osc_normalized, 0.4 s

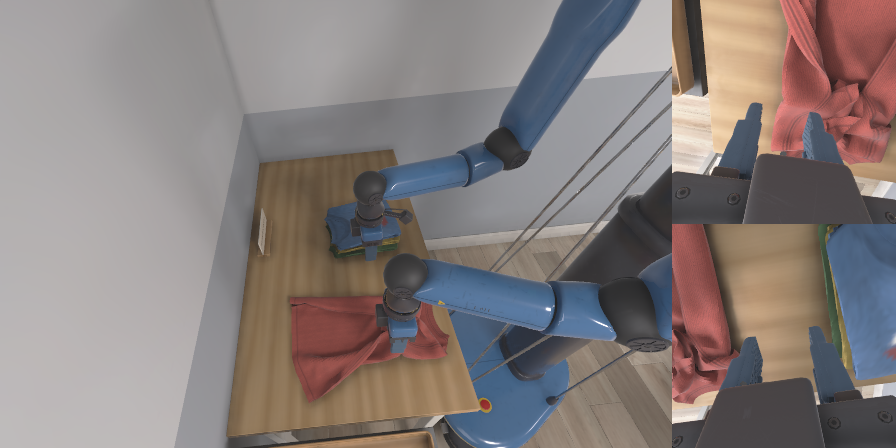R 464 -160 122, 0 0 -100, -1 -100 0, 45. L 450 89 129, 2 9 -100, -8 -99 -9, 40. Base. Camera 563 336 815, -2 -65 -76, -99 11 -6

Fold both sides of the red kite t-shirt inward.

[0.000, 0.000, 0.000, 0.000, 0.000, 0.000, 0.04, 0.157, 0.439, 0.016, -0.130, 0.021, 0.091, -0.01, 0.000, 0.000, 0.000]
